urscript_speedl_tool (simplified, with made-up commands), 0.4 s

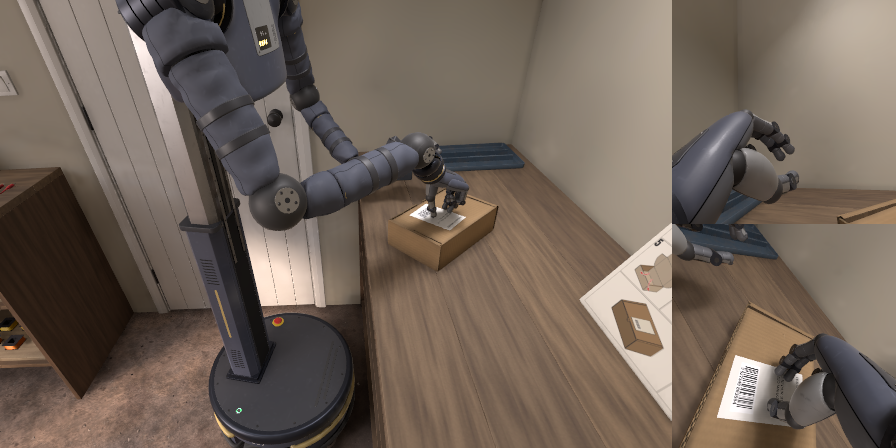R 232 483 778, 1 100 7, 87 -4 49, 29, tips 15 25 125, 24 69 125, 7 69 125, -10 40 66, -21 39 60. L 256 434 982, 93 32 -19, -37 84 -40, 20, tips 15 -30 124, 24 -64 125, 7 -64 125, -10 -40 66, -22 -39 60. Base. Camera 1439, -3 55 83, 100 5 0

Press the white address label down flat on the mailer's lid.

right: speedl(in_tool([0.054, -0.013, 0.029, 0.00, 0.00, 0.00]), a=5)
right: rq_move(179)
right: set_thumb([0.000, 0.000, 0.000])
right: set_index([0.000, 0.000, 0.000])
right: set_middle([0.000, 0.000, 0.000])
right: set_ring([0.000, 0.000, 0.000])
right: set_little([0.000, 0.000, 0.000])
left: speedl(in_tool([0.000, 0.000, 0.000, 0.00, 0.00, 0.00]), a=5)
left: rq_move(202)
left: set_thumb([0.000, 0.000, 0.000])
left: set_index([0.000, 0.000, 0.000])
left: set_middle([0.000, 0.000, 0.000])
left: set_ring([0.000, 0.000, 0.000])
left: set_little([0.000, 0.000, 0.000])
set_base([0.000, 0.000, 0.000])
